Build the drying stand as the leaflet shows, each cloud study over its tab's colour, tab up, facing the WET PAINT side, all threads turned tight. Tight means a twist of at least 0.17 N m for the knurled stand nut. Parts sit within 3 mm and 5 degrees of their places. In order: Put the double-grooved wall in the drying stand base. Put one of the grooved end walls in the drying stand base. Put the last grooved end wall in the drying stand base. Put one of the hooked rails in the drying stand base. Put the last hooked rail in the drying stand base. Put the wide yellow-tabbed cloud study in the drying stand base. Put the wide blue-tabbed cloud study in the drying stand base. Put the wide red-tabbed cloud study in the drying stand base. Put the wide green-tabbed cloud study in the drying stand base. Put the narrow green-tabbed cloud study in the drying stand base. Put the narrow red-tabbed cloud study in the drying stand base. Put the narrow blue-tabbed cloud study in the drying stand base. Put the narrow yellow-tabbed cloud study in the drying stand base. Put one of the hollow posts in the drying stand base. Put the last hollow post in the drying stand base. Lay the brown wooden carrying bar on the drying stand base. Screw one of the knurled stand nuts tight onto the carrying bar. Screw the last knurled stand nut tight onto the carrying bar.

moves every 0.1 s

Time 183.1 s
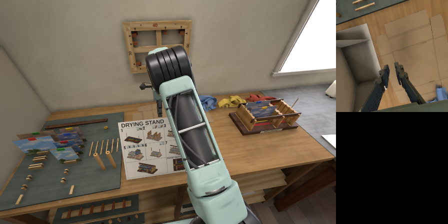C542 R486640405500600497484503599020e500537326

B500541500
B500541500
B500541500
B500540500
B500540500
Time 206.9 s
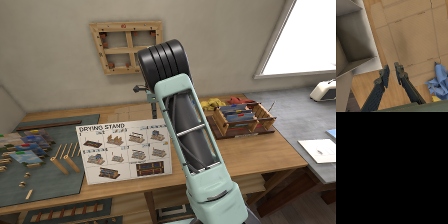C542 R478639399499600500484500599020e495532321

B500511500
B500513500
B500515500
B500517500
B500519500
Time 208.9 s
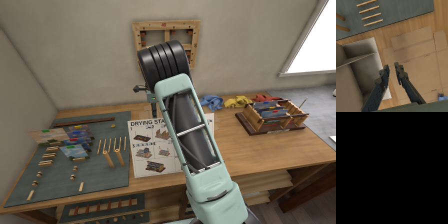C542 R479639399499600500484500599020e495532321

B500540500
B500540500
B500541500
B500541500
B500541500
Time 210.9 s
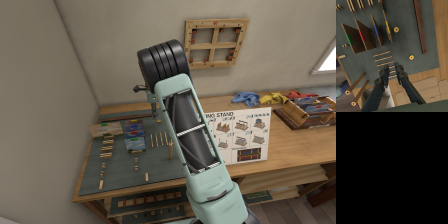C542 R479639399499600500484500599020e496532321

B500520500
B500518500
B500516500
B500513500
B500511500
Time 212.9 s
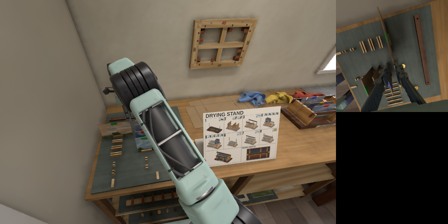C542 R442640396500600500484500599020e478546321

R451501495
R457502496500499501500
R464502497
R479501499
hold
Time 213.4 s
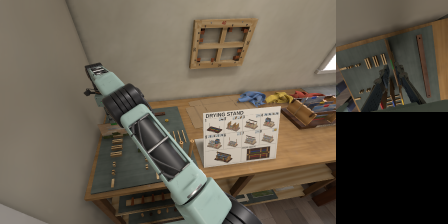C542 R419641394500600500483500599020e470560323

hold
hold
R500500500
hold
R500505500
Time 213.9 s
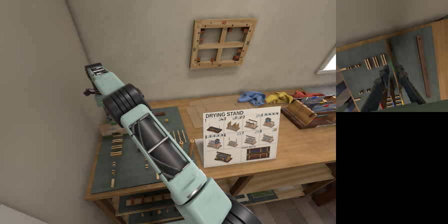C542 R419641394499600500483500599020e470560323

R500514500
R500519500499500499500
R499517500
R500512500
R500507500
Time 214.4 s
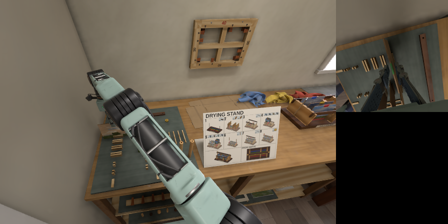C542 R419649394500600499483501599020e469564324

R500503500
hold
R500500500500500500480
hold
hold
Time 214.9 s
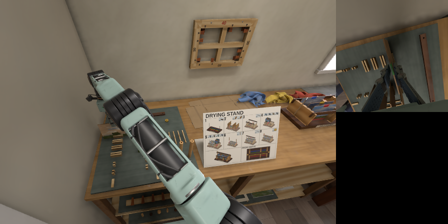C542 R419650394500600499483501599008e469564324

hold
hold
hold
R500497500
R500483500
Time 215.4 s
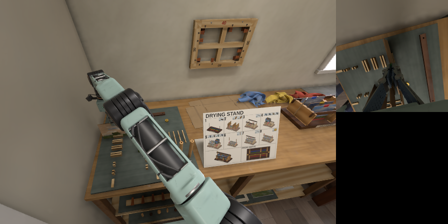C542 R419649394500600499483501599003e469564324

R500466500
R501454500
R502450499
R505448498
R510449496500501500500
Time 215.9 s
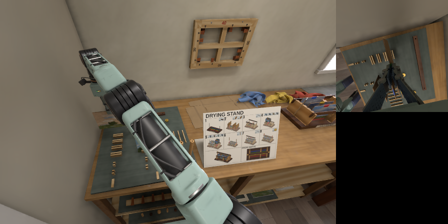C542 R421623393500600499483501599003e472557323

R516452498
R523454501
R531463507
R539472512500500499500
R546483512
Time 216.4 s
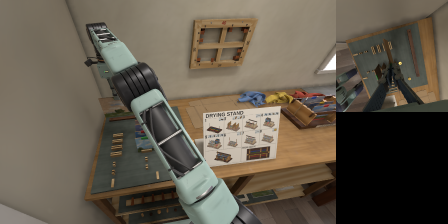C542 R437603396500600500484500599003e480545321

R550491510500500499500
R551498508500500499500
R551503508
R552508508500500498500
R551509508
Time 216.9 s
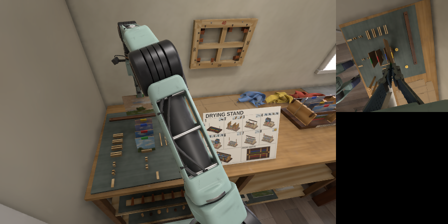C542 R464604401501600500484501599003e492532318

R550509508
R550509508
R550509508500501499500
R549508508
R544508507500500499500
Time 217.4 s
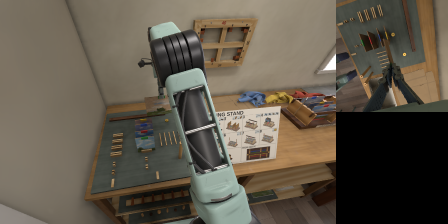C542 R491609405502600500485501599003e502528319

R536507505
R520504503
R506500501
hold
hold
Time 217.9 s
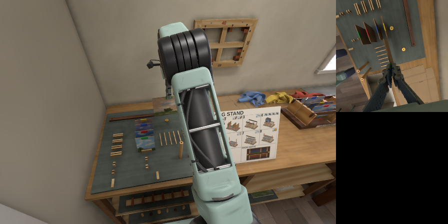C542 R499611406503600500485501599003e506527320

hold
B500499500
B500497500
B500495500
B500493500
B500491500
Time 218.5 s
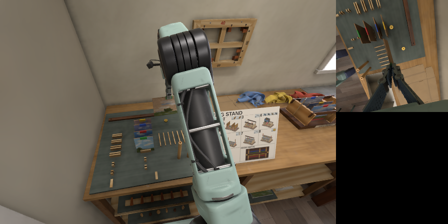C542 R499611406503600500485501599003e506527320

B500489500
B500487500
B500485500
B500483500
B500481500
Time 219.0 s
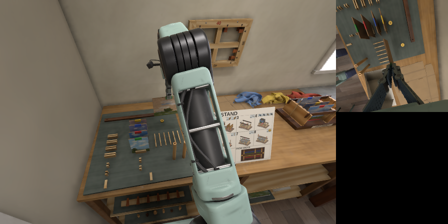C542 R499611406503600500485501599003e506527320

B500479500
B500477500
B500476500
B500475500
B500473500
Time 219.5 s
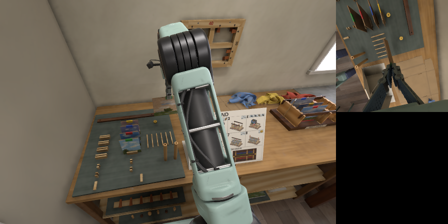C542 R499611406503600500485501599003e506527320

B500471500
B500469500
B500469500
B500467500
B500466500
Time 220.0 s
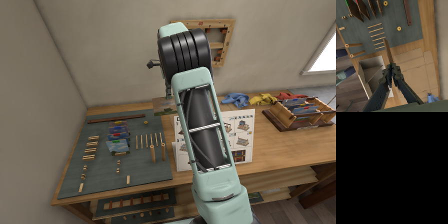C542 R499611406503600500485501599003e506527320

B500465500
B500464500
B500463499
B500462499
B500462500
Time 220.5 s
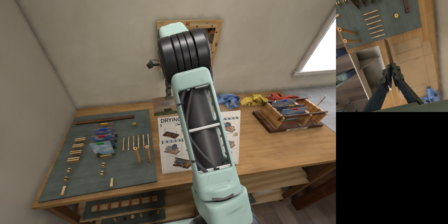C542 R499611406503600500485501599003e505527320

B500461500
B500460500
B500460500
B500459500
B500458500
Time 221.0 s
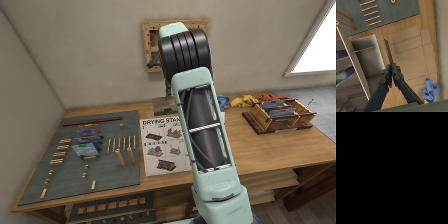C542 R499611406503600500485501599003e508527320

B500459500
B500459500
B500460500
B500459500
B500460500
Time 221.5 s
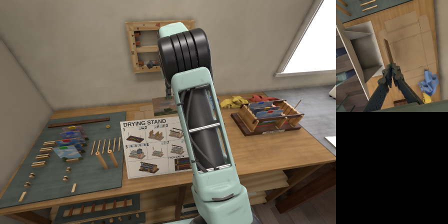C542 R499611406503600500485501599003e505527320

B500460500
B500460500
B500461500
B500462500
B500463500
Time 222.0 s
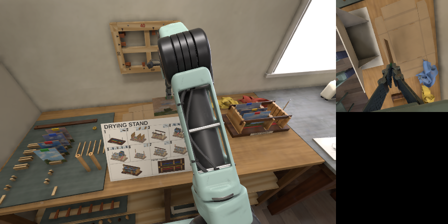C542 R499611406502600500485501599003e505527320

B500463500
B500464500
B500466500
B500467500
B500469500
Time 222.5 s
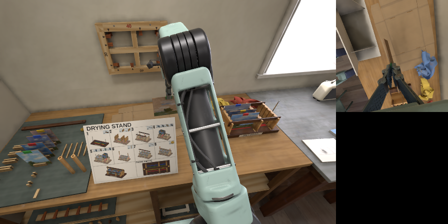C542 R499611406502600500485501599003e505527320

B500469500
B500470499
B500472499
B500474500
B500476500
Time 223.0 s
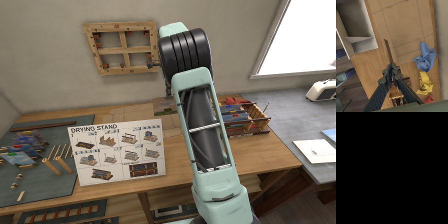C542 R499611406502600500485501599003e505527320

B500478500
B500479500
B500481500
B500482500
B500485500
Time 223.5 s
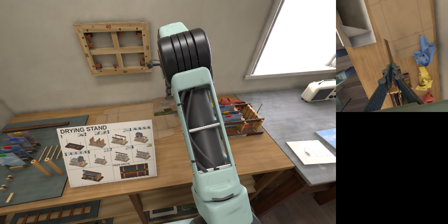C542 R499611406502600500485501599003e505527320

B500487500
B500489500
B500490500
B500492500
B500494500
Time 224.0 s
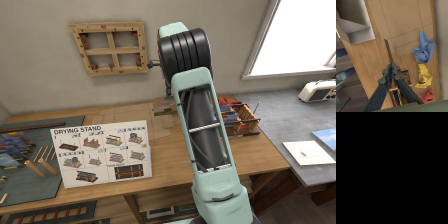C542 R499611406502600500485501599003e505527320

hold
hold
hold
hold
hold
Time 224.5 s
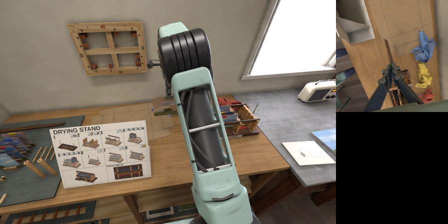C542 R499611406503600500485501599003e506527320

R516497508
R533495517
R547494522500500500500
R550494522
R551493519501500499500
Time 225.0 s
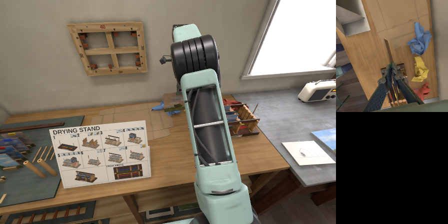C542 R513609413503600500485501599003e513532327

R553493516
R554492513
R554492510500501499500
R554493507
R555494505
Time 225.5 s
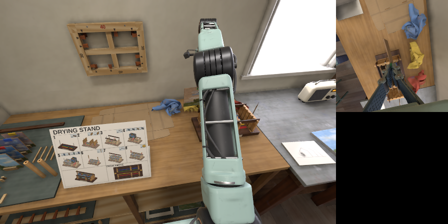C542 R545604421504600500485500599003e528540334

R556496501501500499500
R555501499
R551511496
R546523495500500499500
R531531496
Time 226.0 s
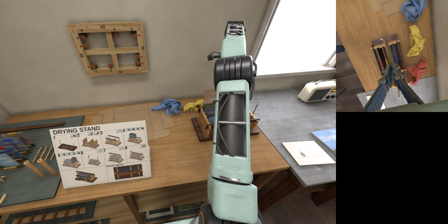C542 R573608420504600501485500599003e542546336

R516533498
R505521499
R501507499500500499500
hold
hold
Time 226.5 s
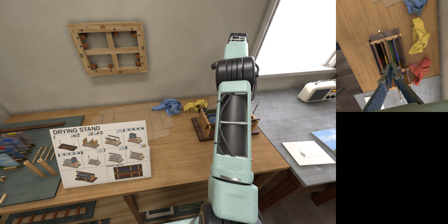C542 R578617419505600501486500599003e542546336

R499505500
R499509499
R499509499
R499506500
R497504500
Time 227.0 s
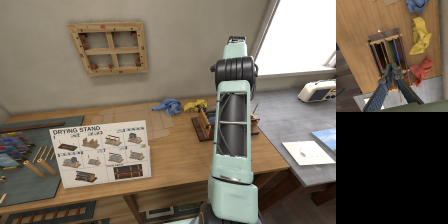C542 R577621419505600501486500599003e542546336

R496503499
R497504499
R499507500500500501500
R502509501499500502500
R504510501499500503500
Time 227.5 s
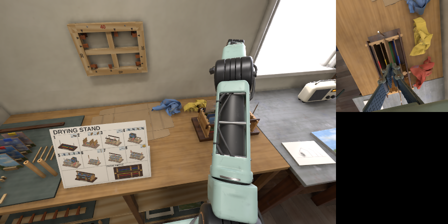C542 R576624419504600501486500599003e542546337

R506514501500500504500
R506519500500500504500
R504526500
R501532500
R500532500
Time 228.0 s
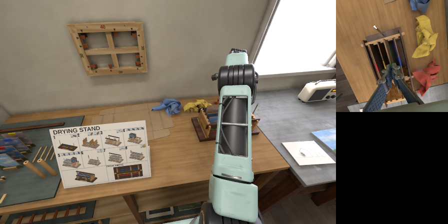C542 R579636419499600500486499599003e546552339

R500528500
R500520500
R500513500
hold
hold
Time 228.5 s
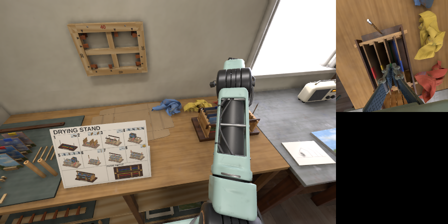C542 R579645419499600501486499599003e546555341

R500504500
hold
R500502500
R500493500
R500481500
R500471499
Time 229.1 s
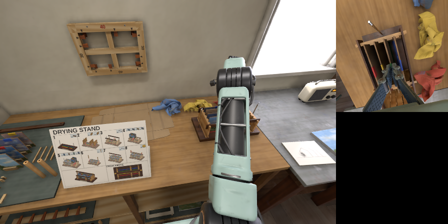C542 R578642419499600500486500599003e545553339

R501470499
R501471500
R500472500
R499472500
R500472500
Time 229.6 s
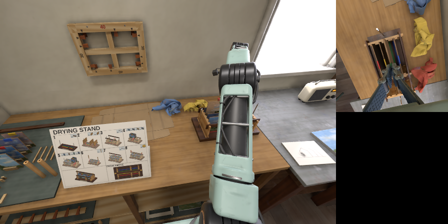C542 R579626419499600500486500599003e546550338

R500472500
R500475500
R500486500
R500496500
hold
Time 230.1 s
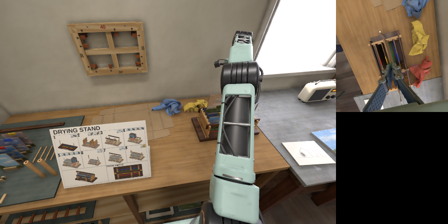C542 R579616419499600500486500599003e547549337

hold
R497502500500500497500
R495504500501500494500
R495503499501500495500
R499500499
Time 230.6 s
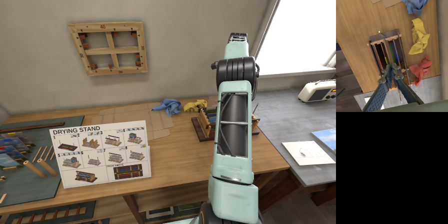C542 R577617419505600501486500599003e543545336

hold
hold
R500505500
R501509500500500499500
R501510501
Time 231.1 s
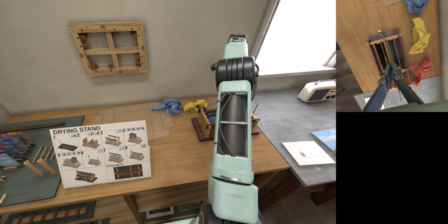C542 R578619419506600501486500599003e542546336

R499507500
R497504499
R496503499
R497504500
R499507500500500501500
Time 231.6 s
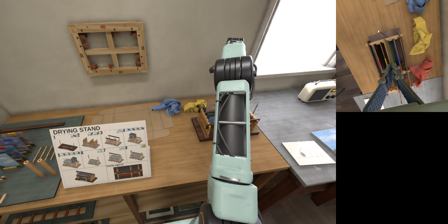C542 R576622419506600501486500599003e541545336

R502508500499500502500
R504509501499500503500
R506514501500500504500
R507520501500500504500
R504527500
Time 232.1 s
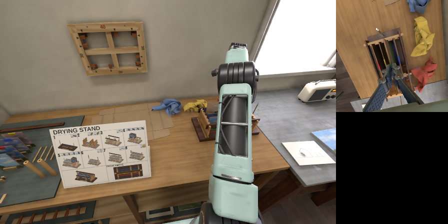C542 R578628419501600500486500599003e545550338

R501532501
R500532500
R500528500
R501520500
R501513500
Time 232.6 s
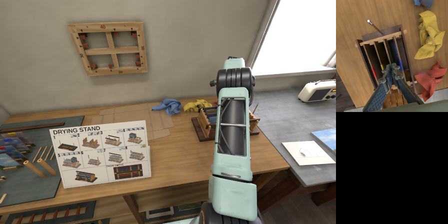C542 R579645419500600500486500599003e546555340

R501506500
hold
hold
R501493500
R501481499
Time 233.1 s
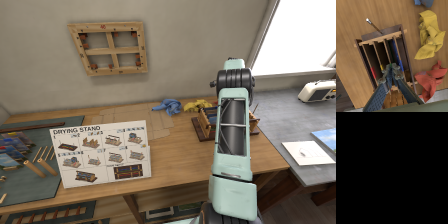C542 R579644419500600500486500599003e546555340

R500471500
R500470500
R500471500
R500471500
R500471500
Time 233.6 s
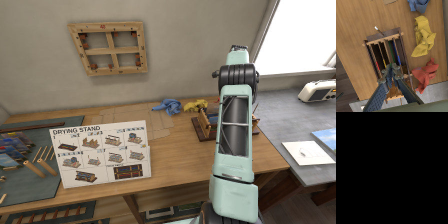C542 R579631419500600500486500599003e546551338

R500472500
R500473500
R500475499
R500485499
R500495500
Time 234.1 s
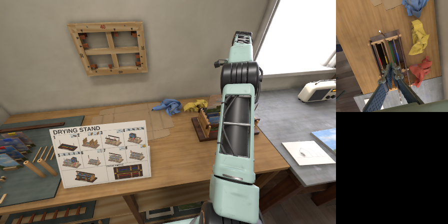C542 R579616419500600500486500599003e547549337

hold
hold
R497503500500500497500
R494504500501500495500
R494503500501500496500
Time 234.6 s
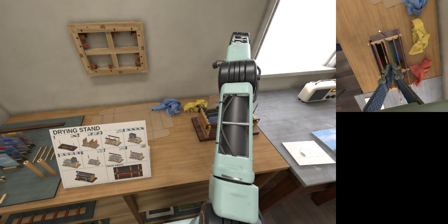C542 R578617419504600500486500599003e544547337

hold
hold
hold
hold
R501504499500500499500
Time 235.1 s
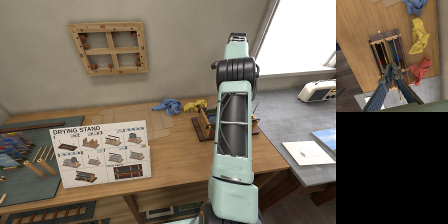C542 R577617419505600501486500599003e543546336

R502509499
R501510499
R500507499
R497504499
R495502499
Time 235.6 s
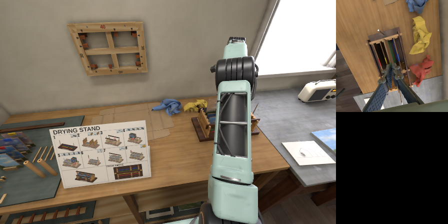C542 R577622419506600501486500599003e542545336

R497504500
R500507500
R503509501499500502500
R504509501499500503500
R506514500500500504500
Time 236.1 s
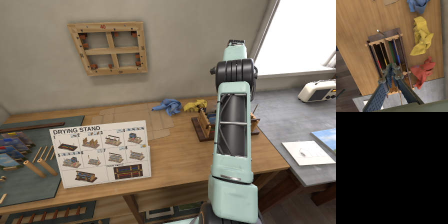C542 R577625419504600500486500599003e543548337

R506520500500500504500
R504527501
R501532501
R500532500
R500529500
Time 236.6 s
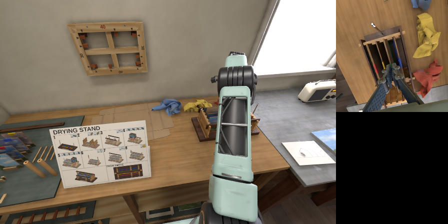C542 R579640419500600500486500599003e546553339

R501520500
R501512500
R500505499
hold
hold
